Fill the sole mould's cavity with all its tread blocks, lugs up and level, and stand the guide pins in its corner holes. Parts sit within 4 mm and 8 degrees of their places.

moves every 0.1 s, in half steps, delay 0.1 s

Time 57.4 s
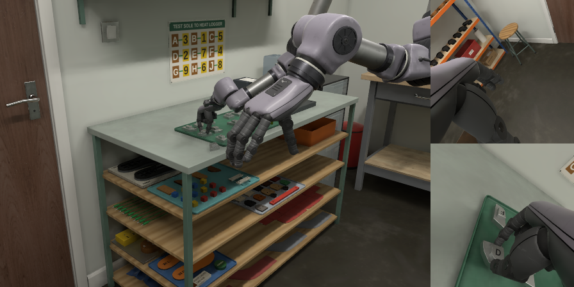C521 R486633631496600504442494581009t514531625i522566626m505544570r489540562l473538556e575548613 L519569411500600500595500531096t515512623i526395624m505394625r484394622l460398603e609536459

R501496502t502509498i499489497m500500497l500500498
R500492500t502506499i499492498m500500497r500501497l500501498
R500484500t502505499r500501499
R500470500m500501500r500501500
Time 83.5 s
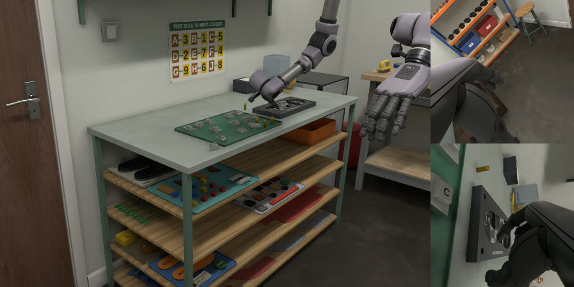C521 R565621691563573525478485596031t515515624i523577625m505544574r489540566l473538559e609550675 L587569447500600500583500555096t515512623i526395624m505394625r484394622l460398603e662536518

hold
hold
R495500488500488500500i500501500
R489498475502472499500
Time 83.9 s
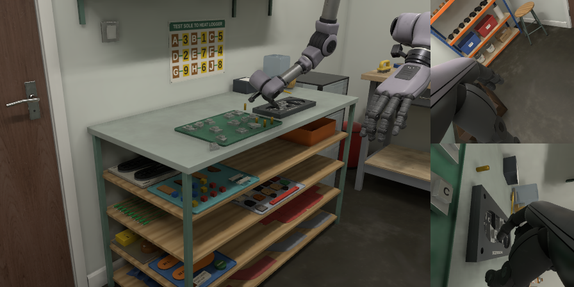C521 R565621692563573526478485596031t515515624i523577625m505544574r489540566l473538559e609550675 L587569447500600500583500555096t515512623i526395624m505394625r484394622l460398603e662536518

R485498460500458497500t500499500
R481498453502448496500
R479498447502438496500
R476500441503432497500
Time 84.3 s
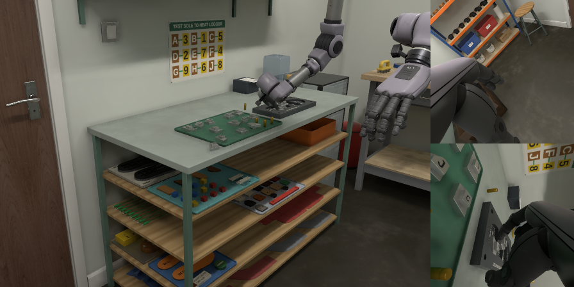C521 R561620684554571545449485585031t515514624i523578625m505544574r489540566l473538559e614551669 L587569447500600500583500555096t515512623i526395624m505394625r484394622l460398603e662536518

R477500438503428497500
R476500441503428497500
R478500443504428499500
R478502443503428500500
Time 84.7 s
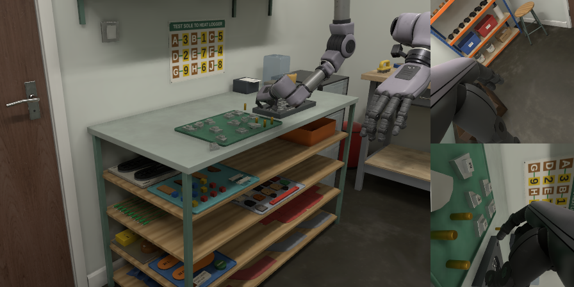C521 R555620673527569567414486550032t515514624i523578625m505544574r489540566l473538559e624551662 L587569447500600500583500555096t515512623i526395624m505394625r484394622l460398603e662536518

R479502444503428500500
R478502446503428500500
R479502447503430500500
R480502452503434500500
